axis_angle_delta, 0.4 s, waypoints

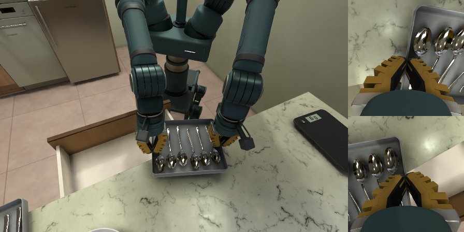R 757 97 902, 32 11 -94, 34 -94 0, 0. L 678 285 902, 7 2 -100, 33 -94 0, 0. Camera 979 197 1336, -63 -12 -77, -25 97 5

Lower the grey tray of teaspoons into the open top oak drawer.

right position: 0.0 0.0 0.1; rotation: -0.03 -0.09 -1.00 0.5
left position: 0.1 0.0 0.1; rotation: 0.17 -0.19 -0.97 0.1
